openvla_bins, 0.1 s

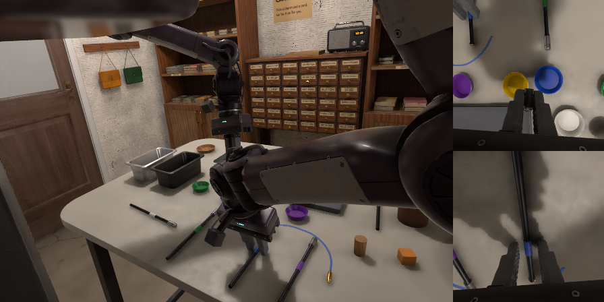R 66 205 594, 26 78 57, -83 -13 54, 22. L 21 25 760, 9 100 4, -71 4 70, 10. Base. Camera 422, -9 -93 -36

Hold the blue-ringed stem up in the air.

128 128 128 128 128 128 1 128 128 128 128 128 128 0 128 128 128
